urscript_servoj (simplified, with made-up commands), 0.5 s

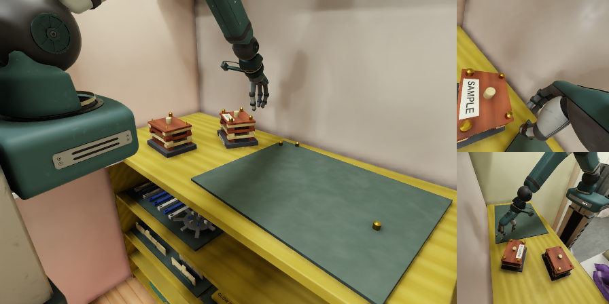R joints -2 51 86 6 0, 730 35 161, 0 0 -100, 100 2 0, 33, tips 15 23 125, 24 71 126, 6 71 125. Torso joints 756. Base. Camera -106 -461 424, 72 55 -42, 60 -80 -1
servoj([-0.0288, 0.8953, 1.4925, 0.1112, 0.0055])
rq_move(167)
set_thumb([0.015, 0.023, 0.125])
set_index([0.024, 0.071, 0.126])
set_middle([0.006, 0.071, 0.125])
set_torso([0.756])
set_base([0.000, 0.000, 0.0000])

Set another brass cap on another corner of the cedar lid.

servoj([0.0773, 1.1450, 1.2501, 0.1023, -0.0030])
rq_move(166)
set_middle([0.006, 0.072, 0.125])
set_base([0.000, 0.000, -0.0004])
